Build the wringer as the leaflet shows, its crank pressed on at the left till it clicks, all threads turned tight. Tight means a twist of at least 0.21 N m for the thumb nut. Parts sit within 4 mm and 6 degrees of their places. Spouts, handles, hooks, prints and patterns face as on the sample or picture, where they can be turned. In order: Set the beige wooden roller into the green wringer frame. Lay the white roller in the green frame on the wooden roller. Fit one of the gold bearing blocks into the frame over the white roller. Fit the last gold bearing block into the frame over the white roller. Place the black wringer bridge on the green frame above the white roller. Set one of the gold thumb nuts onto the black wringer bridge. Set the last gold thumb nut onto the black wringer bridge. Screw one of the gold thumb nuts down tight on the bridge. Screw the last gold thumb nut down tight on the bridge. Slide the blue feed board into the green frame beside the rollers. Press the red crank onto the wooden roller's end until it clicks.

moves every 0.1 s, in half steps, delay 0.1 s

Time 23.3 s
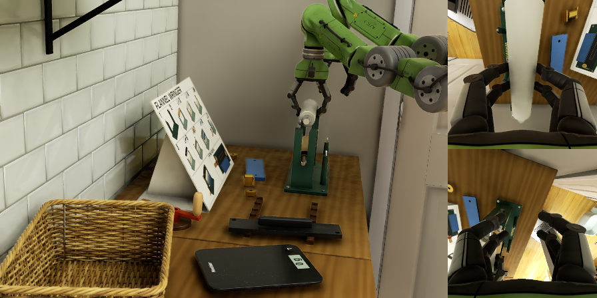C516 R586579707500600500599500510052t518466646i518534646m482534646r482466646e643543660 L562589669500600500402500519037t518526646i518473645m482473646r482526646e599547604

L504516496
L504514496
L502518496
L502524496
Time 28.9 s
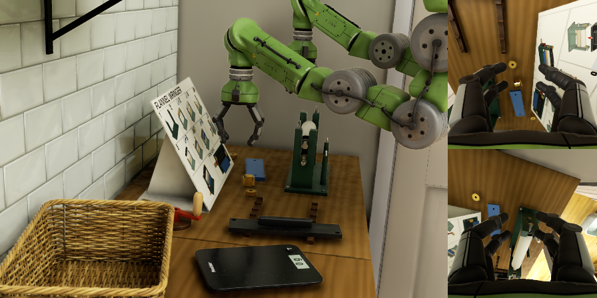C516 R559580714501600500600499510044t518470647i518530647m482530647r482470647e618542666 L509598620501600500402501520052t518534647i518466646m482466646r482534646e571556573

hold
hold
hold
hold
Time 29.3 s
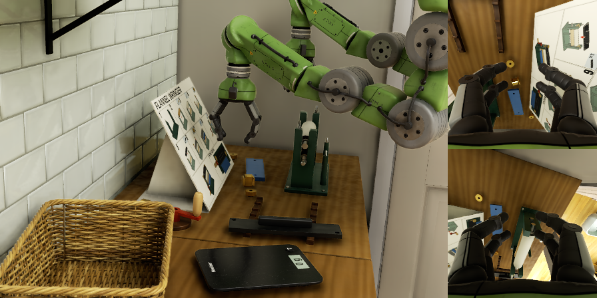C516 R559579714500600500600500509044t518470647i518530647m482530647r482470647e615542666 L509596620500600500402500520052t518534647i518466646m482466646r482534646e568556574

hold
hold
hold
hold
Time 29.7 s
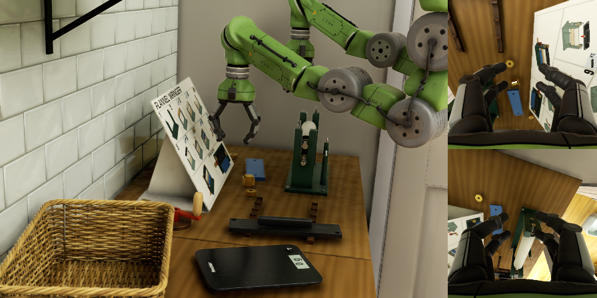C516 R558579715500600500600500510044t518470647i518530647m482530647r482470647e614542667 L508597621500600500402500520052t518534647i518466646m482466646r482534646e567556575

hold
hold
hold
R500508500e496508502 L500508500e494508504
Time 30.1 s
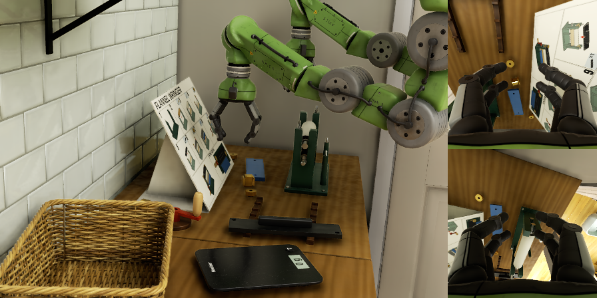C516 R559579714500600500600500510044t518470647i518530647m482530647r482470647e614542667 L509596620500600500402500520052t518534647i518466646m482466646r482534646e567556574

R500522498e496522502 L500522500e496522504
R502538498e498540502 L500538498e496538502
R504548498e498550502 L502548498e498548502
R504556498e498556502 L504556498e498556502
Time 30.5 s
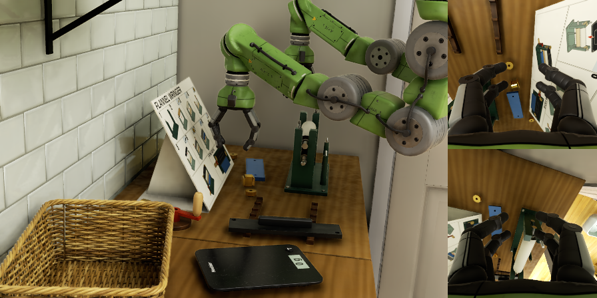C516 R558585714500600500600500510044t518470647i518530647m482530647r482470647e614547667 L508603620500600500402500520052t518534647i518466646m482466646r482534646e567561575

R504550498e498552502 L504552498e498552502
R504544498e496546502 L502544498e496546502
R504540498e496542502 L502540498e496542504
R502532498e496536502 L502532498e496536504
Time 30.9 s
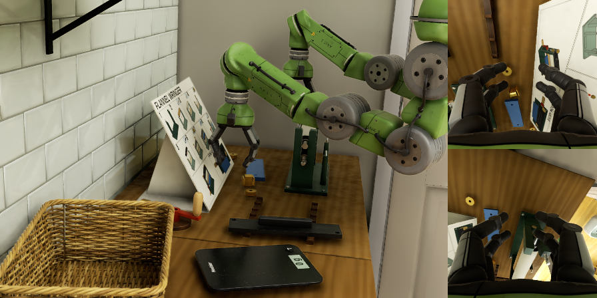C516 R559596714500600500600500510044t518470647i518530647m482530647r482470647e614558667 L509613620500600500402500520052t518534647i518466646m482466646r482534646e567571574

R502516498e496522504 L502518498e494524504
Re498508500 Le494508504
hold
hold
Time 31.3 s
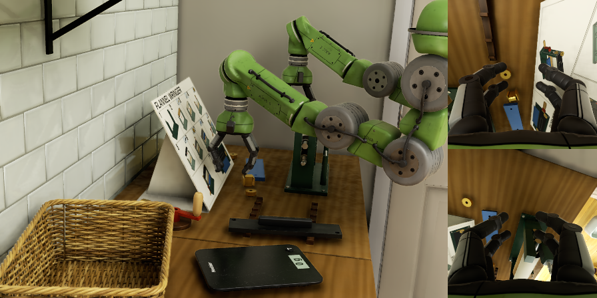C516 R558599714500600500600500510044t518470647i518530647m482530647r482470647e614563667 L508617620500600500402500520052t518534647i518466646m482466646r482534646e567577575

hold
R494488496502500502500 L491496487502502504500t500499500i500500501m500501500r500499500
R480476497504500506500e488482499 L480492469507502510500i500501500
R464470494505500508500e486470499 L474486442513504515500t500492498i500512498m500512498r500488498
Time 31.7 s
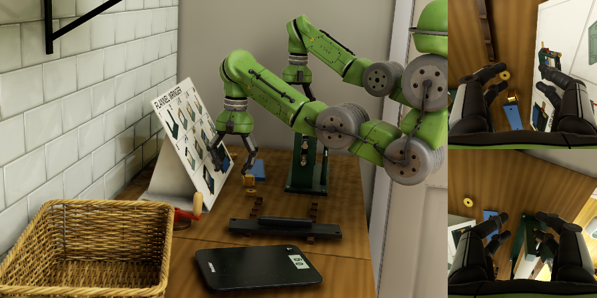C516 R557598714499600501600501510044t518470647i518530647m482530647r482470647e614563667 L507616619498600501402498521052t518534647i518466646m482466646r482534646e567577574

R451476491507500510500 L472478418517508521500t500498500i500502500m500502500r500498500
R441498484507500512500 L471464396518512525500t500495499i500507499m500507499r500493499
R438526474509500513500 L472454384520514525500t500501501i500498501m500498501r500502501
R437556456509500515500 L468444384517516521500m500498501r500502501
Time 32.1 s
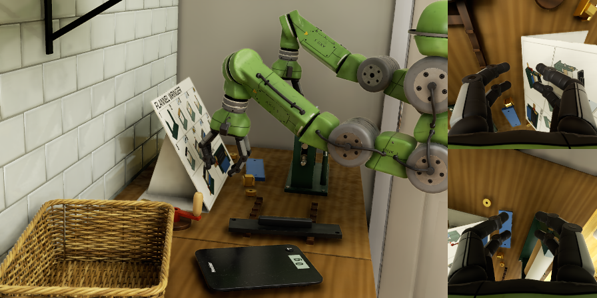C516 R546596713493600505599507510044t518470647i518530647m482530647r482470647e609559666 L500611601483598515405480526041t518529646i518472646m482473645r482527645e572583563

R440572436509500515500 L461436392515516517500
R446570413507500514500e494552470 L448432411511516513500e448498469
R453556395507500510500 L433432430507516508500
R462536382 L421440455504516502500
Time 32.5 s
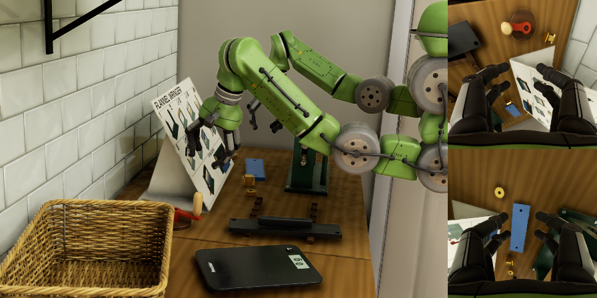C516 R533609699484598511598515510044t518470647i518530647m482530647r482470647e606572657 L490597581475593528412466533044t518530646i518471646m482470646r482530646e570584552

R470520376 L414452478502516498500
R476502375498500498500 L414474504500514496500
R479494373494500494500 L417498524498512494500
R484490375491500491500 L426528539497512488500
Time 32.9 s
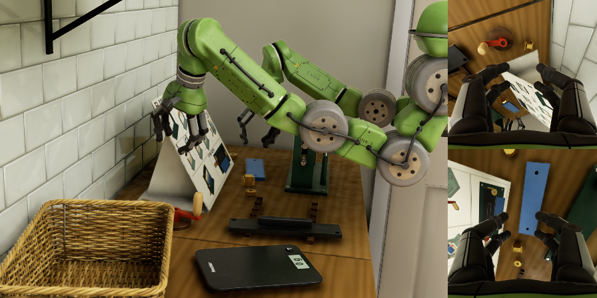C516 R525612673483598512598516510044t518470647i518530647m482530647r482470647e605579643 L472590578481593531415469543044t518530647i518471646m482470646r482530646e552572550

R486490379491500487500 L437552544495512484500
R489502393489500485500 L451582545493512480500
R492516412489500487500 L465602546492512476500
R498534438491500489500 L483604539490510477500
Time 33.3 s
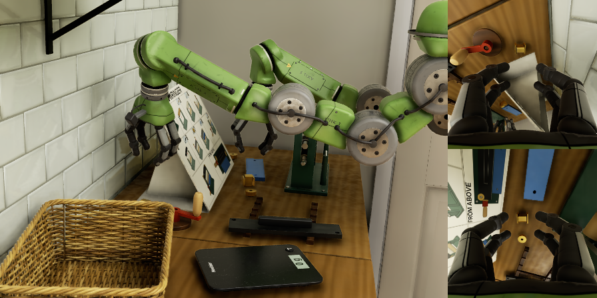C516 R522612648492600506599507509044t518470647i518530647m482530647r482470647e600575633 L459603586498596528416483552044t518530647i518471646m482470646r482530646e536564555

R499544462493500490500 L498588530491506479500
R503542482493500492500 L507564520493502484500
R506528494496500496500 L511540513495502490500
R506516498498500498500 L509522507
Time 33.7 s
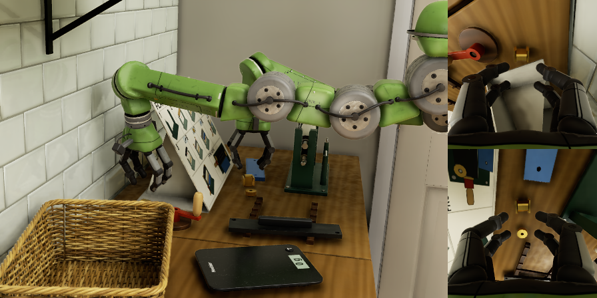C516 R521621641499600501600501509044t518470647i518530647m482530647r482470647e597575629 L457619591513596523417498556044t518530647i518471646m482470646r482530646e526559560

R504508500e494496502 L508510503498500500500e494504506
R504502500 Le496508504
Re490516503
Re490516505
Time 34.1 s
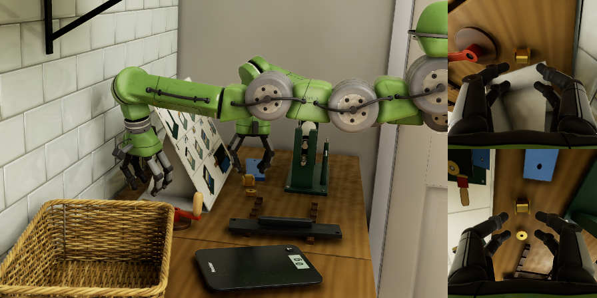C516 R521623641500600500600500509044t518470647i518530647m482530647r482470647e597575629 L458622591514597521417500556044t518530647i518471646m482470646r482530646e525559562

Re490512503
hold
Re492506505
Re492506505
R506498502 L508496499
R506498504 L510496499
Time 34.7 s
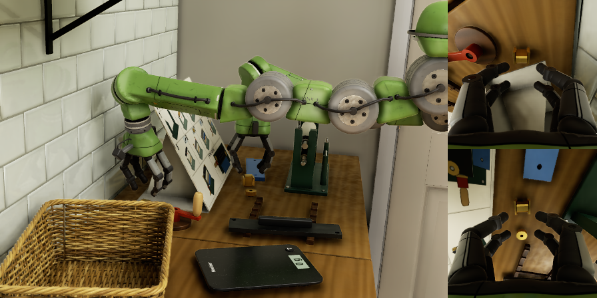C516 R521623641500600500600500509044t518470647i518530647m482530647r482470647e596576630 L458622591514597522417500556044t518530647i518471646m482470646r482530646e525559562

hold
hold
L508498499
hold
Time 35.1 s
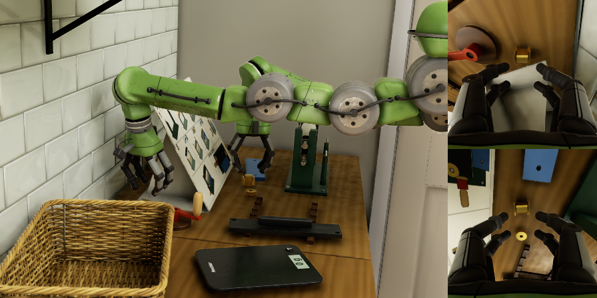C516 R521623641500600500600500509044t518470647i518530647m482530647r482470647e597577630 L458622591514597522417500556044t518530647i518471646m482470646r482530646e526560562

R504504500498500500500 L508502499
R504514500 L508512501500498500500
R504524500 L510524503500496498500
R504530500 L510532505
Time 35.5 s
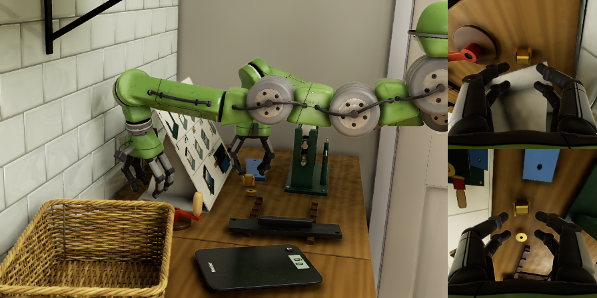C516 R521625641500600500600500509044t518470647i518530647m482530647r482470647e597577630 L459624592514597522417500555044t518530647i518471646m482470646r482530646e526561562

R506532500500498500500 L510530505
R504526500 L510524503
R504516500500500500500 L508514503
R504504500 L508506501
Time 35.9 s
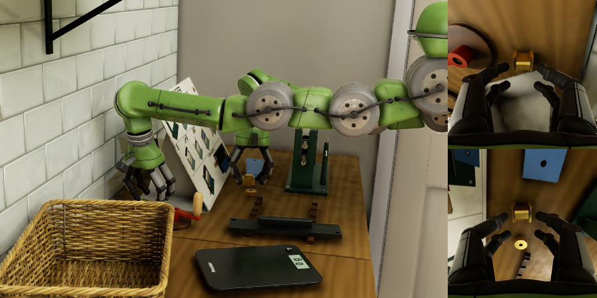C516 R521631641500600500600500510044t518470647i518530647m482530647r482470647e597580630 L459630593515596522416501555044t518530647i518471646m482470646r482530646e526564562

hold
hold
R504498500
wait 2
R504500500t500505500i500495500m500495500r500505500 Lt500495500i500505500m500505500r500495500
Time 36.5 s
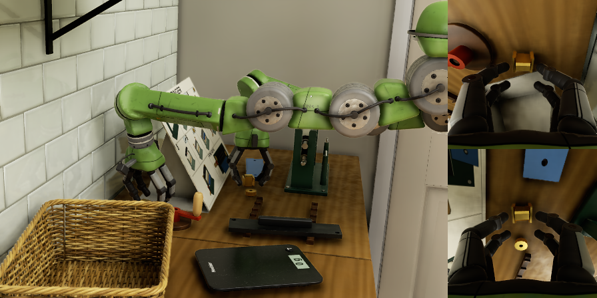C516 R521632641500600500600500509044t518470647i518530647m482530647r482470647e597581630 L459631593515596522416501555044t518530647i518471646m482470646r482530646e526565562

Rt500511500i500489500m500489500r500511500 L508500499t500490500i500510500m500510500r500490500
Rt500509500i500492500m500491500r500509500 Lt500488500i500511500m500512500r500488500
Rt500506498i500490497m500490497r500510497 Lt500495498i500508498m500508498r500492498
Rt500513495i500480492m500481492r500519492 Lt500489496i500518494m500516494r500484494
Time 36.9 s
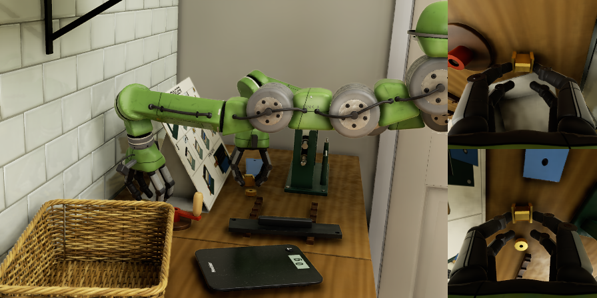C516 R521632641500600500600500509029t518478647i518523647m482521647r482479647e597581630 L459631593515596522416501555029t518522647i518477647m482480647r482520647e526565562

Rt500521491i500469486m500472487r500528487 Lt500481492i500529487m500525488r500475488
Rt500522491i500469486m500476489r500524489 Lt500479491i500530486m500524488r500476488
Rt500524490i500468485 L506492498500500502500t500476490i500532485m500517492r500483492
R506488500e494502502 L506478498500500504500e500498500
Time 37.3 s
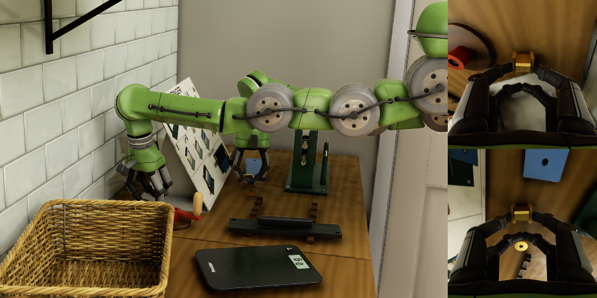C516 R521632641500600499600500509026t518479646i518521646m482505640r482495640e597581630 L460631593515596522416501555026t518521646i518479646m482495640r482505640e526565562

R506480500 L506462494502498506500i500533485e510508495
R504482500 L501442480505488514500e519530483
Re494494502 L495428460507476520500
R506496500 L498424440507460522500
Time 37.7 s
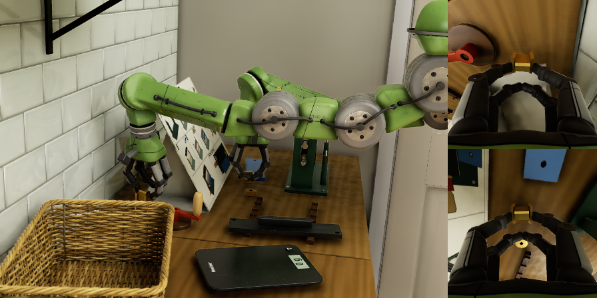C516 R521630641500600499600500509026t518479646i518521646m482505641r482495641e597580630 L458622590506597525414493550026t518521646i518479646m482495641r482505641e529569560

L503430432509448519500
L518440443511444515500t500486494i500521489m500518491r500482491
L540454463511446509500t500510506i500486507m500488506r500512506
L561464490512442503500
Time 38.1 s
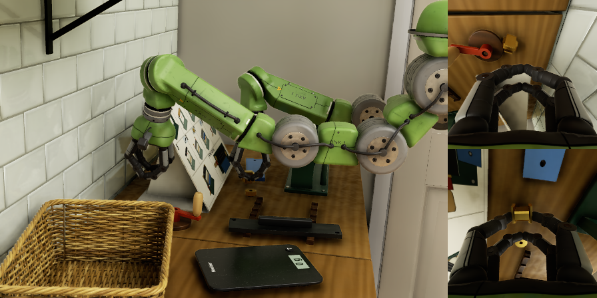C516 R521630641500600500600500509026t518479646i518521646m482505641r482495641e597581630 L459609578483594530404478515000t518507642i518496640m482495641r482505641e538581552

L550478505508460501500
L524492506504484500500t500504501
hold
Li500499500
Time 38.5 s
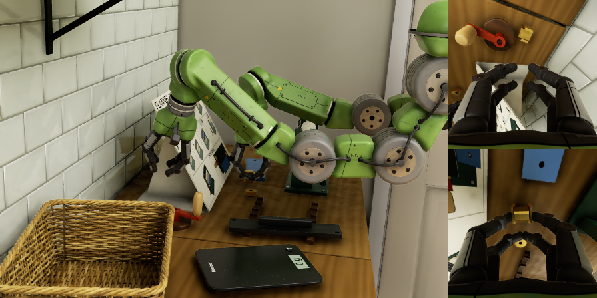C516 R522629641500600499600500509026t518479646i518521646m482505641r482495641e597581630 L467605578475592530403476492017t518517647i518484647m482484647r482516647e547589551

L502500498498500500500t500503500i500496500m500496500r500504500
L502500496494500500500t500509500i500491500m500491500r500509500
L500504494486500499500t500512500i500488500m500488500r500512500
L495510492476500496500
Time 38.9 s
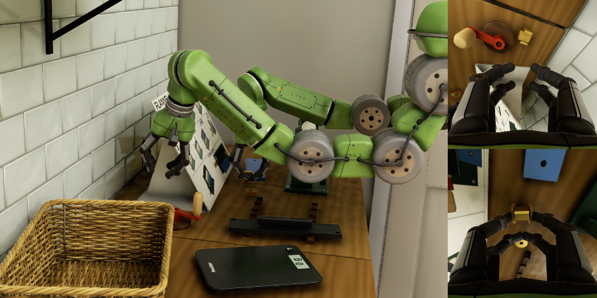C516 R521630641500600500600500509026t518479646i518521646m482505641r482495641e597581630 L466606577475593528403476492025t518521647i518480647m482480647r482520647e547588552

L491514491470500494500m500494500
L491516489468502494500
L493514488472502494500
L495508492480500495500
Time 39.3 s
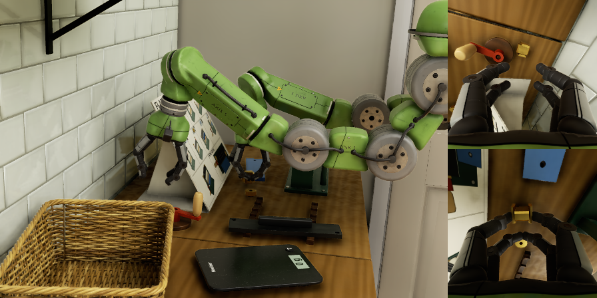C516 R521630641500600499600500509026t518479646i518521646m482505641r482495641e597581630 L464609574479598507402479498043t518530647i518471647m482470647r482529647e545583556

L500504494488500499500
L502502496494500500500
hold
hold
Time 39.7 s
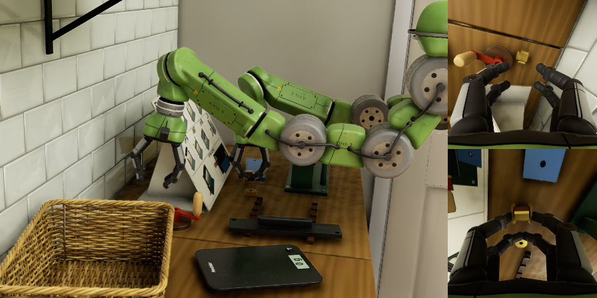C516 R521630641500600499600500509026t518479646i518521646m482505641r482495641e597581630 L463611573481598499402481499043t518530647i518470647m482470647r482530647e544581558

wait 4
L502498500
hold
hold
L498502498500490498500
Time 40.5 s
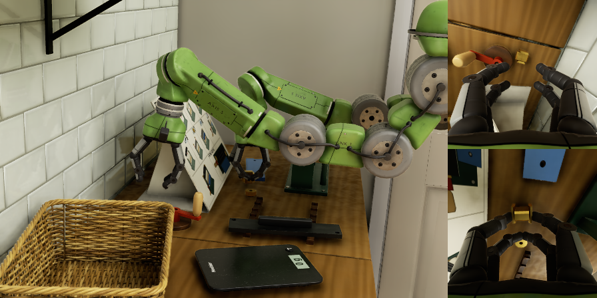C516 R521630641500600499600500509026t518479646i518521646m482505641r482495641e597581630 L462611573481598499402481499043t518530647i518470647m482470647r482530647e543581558

L492508497504478496500
L488514497508460495500
L488520495510444493500
L486522497509428491500
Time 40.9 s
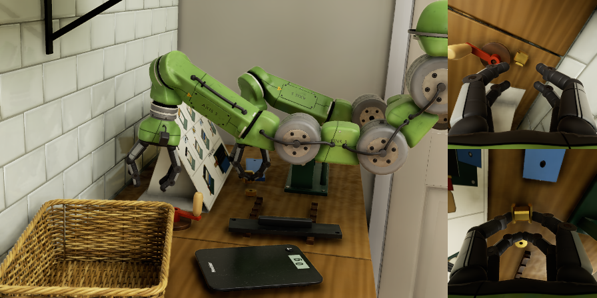C516 R521630641500600499600500509026t518479646i518521646m482505641r482495641e597581630 L460614572484599499404485478043t518530647i518470647m482470647r482530647e541581558

L484524499511416489500
L480524499509410489500
L480522499507412489500
L482518499505424490500
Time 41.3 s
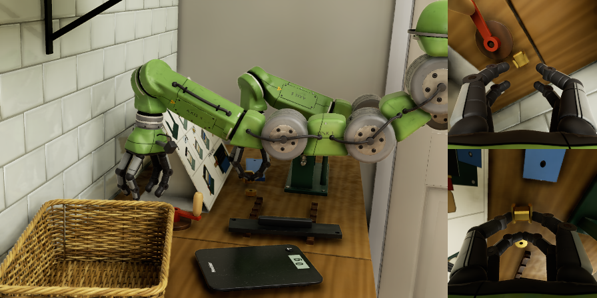C516 R521630641500600500600500509026t518479646i518521646m482505641r482495641e597581630 L456619572494600499433495426043t518530647i518470647m482470647r482530647e534579558

L484516499503438492500
L490512499502458496500
L496508500500474498500
L502504500500486500500
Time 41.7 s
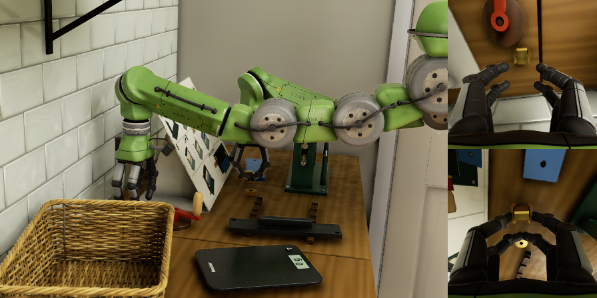C516 R521630641500600499600500509026t518479646i518521646m482505641r482495641e597581630 L452623572500600500467500406043t518530647i518470647m482470647r482530647e528573559

L502500500
hold
hold
L506496500
L506496500500498500500
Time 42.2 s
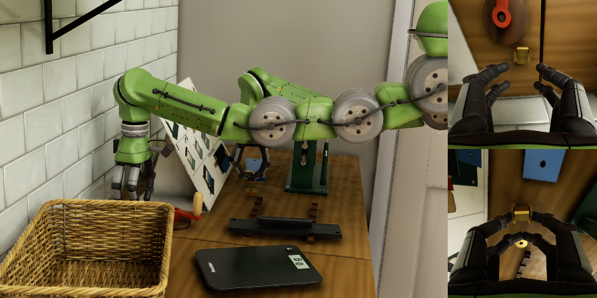C516 R521630641500600499600500509026t518479646i518521646m482505641r482495641e597581630 L451624572500600500471500404043t518530647i518470647m482470647r482530647e527572559

hold
hold
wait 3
L508496499
hold
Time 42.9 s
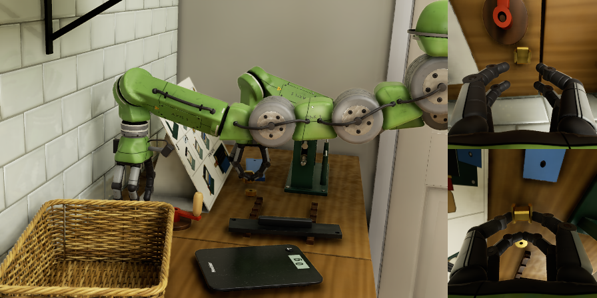C516 R521630641500600499600500509026t518479646i518521646m482505641r482495641e597581630 L451624572500600500471500404043t518530647i518470647m482470647r482530647e527572559

hold
hold
L508508499502502502500
L510520499
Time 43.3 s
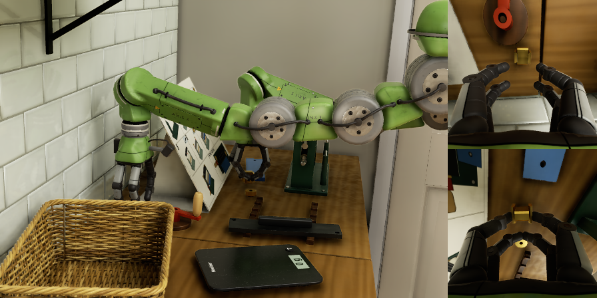C516 R521630641500600499600500509026t518479646i518521646m482505641r482495641e597581630 L452624572500600500471500404043t518530647i518470647m482470647r482530647e527572559

L510530499502500500500
L506530500502500500500
L506526500
L506518500
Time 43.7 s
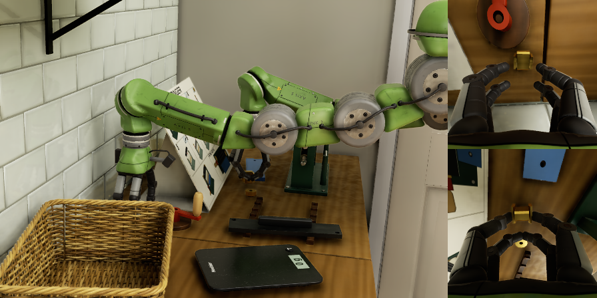C516 R521630641500600499600500509026t518479646i518521646m482505641r482495641e597581630 L452630572500600501471501404043t518530647i518470647m482470647r482530647e528576558

L506508500
hold
hold
hold
Ri500468486 L504498500t500494500i500506500m500506500r500494500
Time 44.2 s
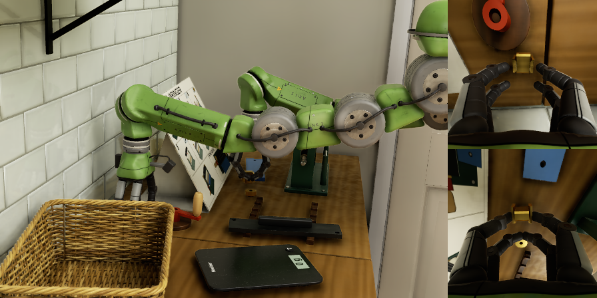C516 R521630641500600499600500509026t518479646i518521646m482505641r482495641e597581630 L453633572500600501471501404043t518530647i518470647m482470647r482530647e529578558

Lt500489500i500512500m500512500r500488500
Lt500498499i500504499m500504499r500496499
L506498500t500491497i500514496m500514496r500486496
Lt500484493i500524490m500523490r500477490
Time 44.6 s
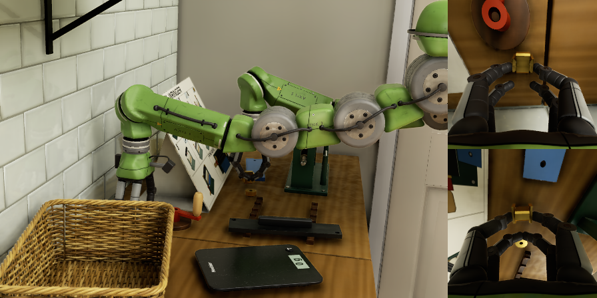C516 R521630641500600499600500509026t518480646i518521646m482505641r482495641e597581630 L452633572500600501471501404031t518524646i518477647m482478646r482522646e529577558

Lt500477491i500531485m500530486r500470486
Li500530486m500521490r500479490
L506494500t500477491i500532485
L506486500m500514494r500486494
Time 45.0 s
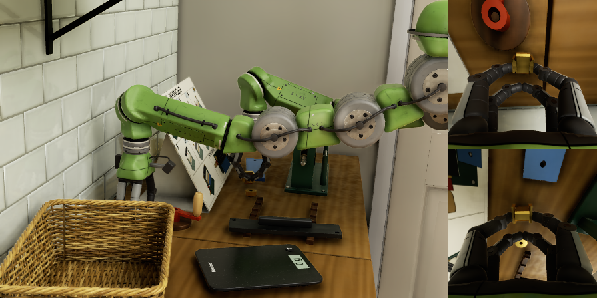C516 R521630641500600499600500509026t518480646i518521646m482505641r482495641e597581630 L452633572500600501471501404026t518521645i518479646m482494640r482505640e529578558

L506478500
hold
L506490500
hold
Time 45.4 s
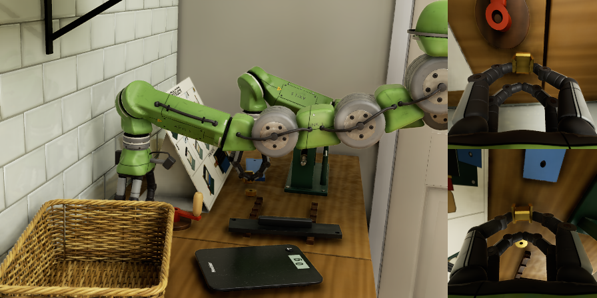C516 R521630641500600499600500509026t518480646i518521646m482505641r482495641e597581630 L453631572500600501471501404026t518521646i518479646m482494641r482505641e529577558

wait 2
R504490500e496488502 L504488500e496486502
R506478500e496476502 L504476500e496474502
R506464500e496464502 L506462500e498460502
R506452500e496454502 L508452499e498452502
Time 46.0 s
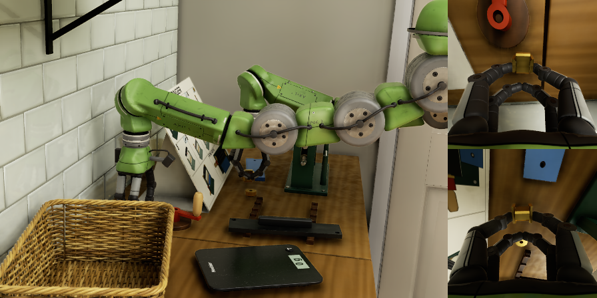C516 R521628641500600499600500509026t518480646i518521646m482505641r482495641e597579630 L452629572500600501471501404026t518521646i518479646m482494641r482505641e529575558

R506442500e494446502 L508444499e496446502
R506442502e494444502 L506440500e496444502
R504446502e494446502 L506444500e496444502
R504450502e496448502 L504450500e496446502
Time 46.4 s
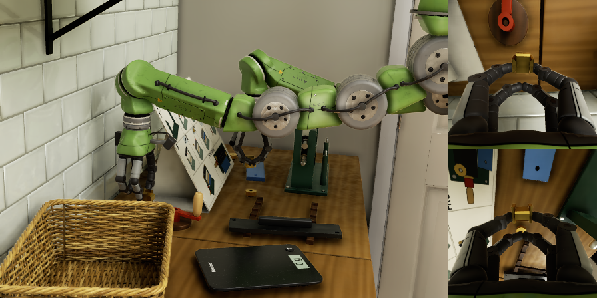C516 R521617641500600499600500510026t518480646i518521646m482505641r482495641e597570630 L453618572500600502471501404026t518521646i518479646m482494641r482505641e529566558

R504454500e496450500 L506454500e496450502
R506452500e496452500 L506450500e496450500
R506452500e496452500 L506452500e498450500
R506452500e496452500 L506452500e496448500
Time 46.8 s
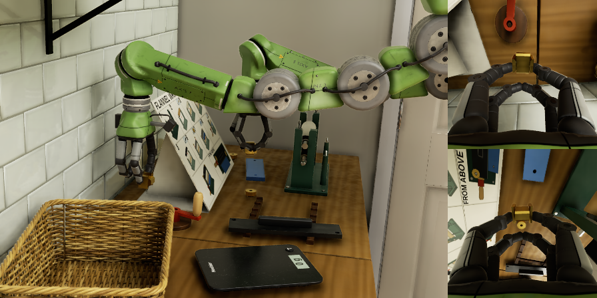C516 R521608641500600499600500509026t518480646i518521646m482505641r482495641e597560630 L452608572500600502471501404026t518521646i518479646m482494641r482505641e529556558

R506456500e496450500 L506452500e496448500
R504452500e496450500 L506450500e496448500
R504452500e496450502 L506450500e496450500
R504458500e496454502 L506458500e498452500
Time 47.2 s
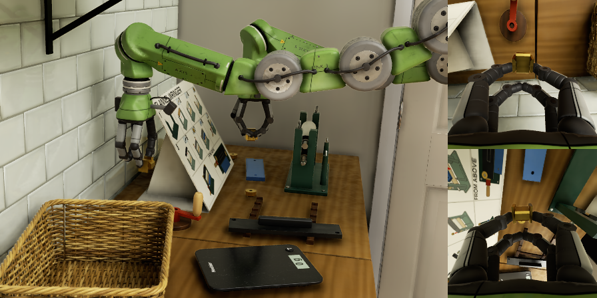C516 R521598641500600499600500509026t518480646i518521646m482505641r482495641e597550630 L452599572500600502471501404026t518521646i518479646m482494641r482505641e529546558

R506470500e498462502 L506470500e498458500
L506484500
hold
hold
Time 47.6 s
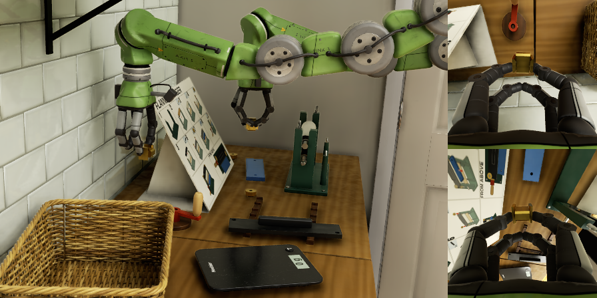C516 R521592641500600500600500509026t518480646i518521646m482505641r482495641e597544630 L452593572500600501471501404026t518521646i518479646m482494641r482505641e529539558

R504494502
hold
L508494499
R515492507500506500500 L518486501500500502500
